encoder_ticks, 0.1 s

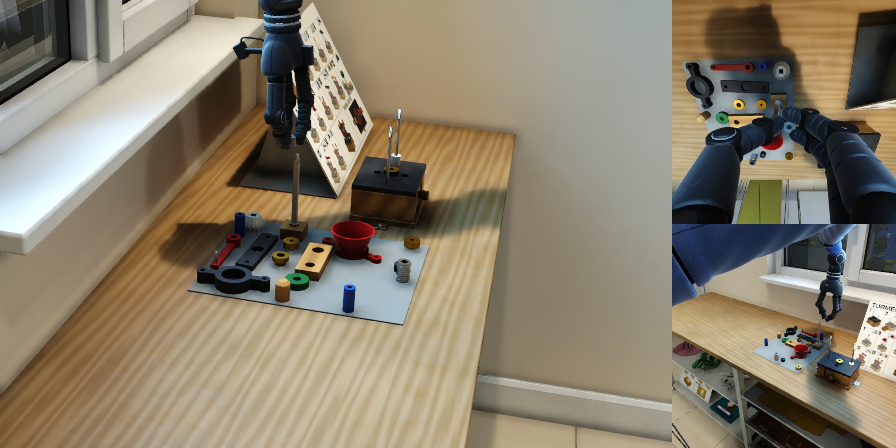R joints 109 16 -124 76 -69 30 -124, 898 -101 180, -10 2 -100, 3 -100 -3, 1, tips 0 -11 176, 15 7 176, -15 18 178. Torso joints 642. Base. Camera 261 1483 814, 29 -86 -42, -94 -35 6
3293,2234,637,2910,1268,2388,641,1,0,-11,176,15,7,176,-15,18,178,642,0,0,2048

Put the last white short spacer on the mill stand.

3299,2259,659,2933,1248,2383,722,0,0,-7,174,15,6,176,-15,12,176,642,0,0,2048
